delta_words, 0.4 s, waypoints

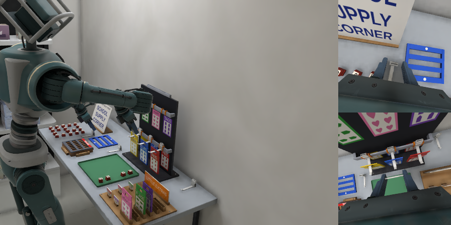R -132 648 1524, 39 88 27, 57 0 -82, 43. L -425 818 1919, 43 87 26, 52 0 -85, 40. Base. Camera 866, 2 34 94, 100 -7 0

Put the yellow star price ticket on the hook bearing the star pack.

R right 10 up 7 away 119 tipaway 0 close 6 L right 0 B500500500
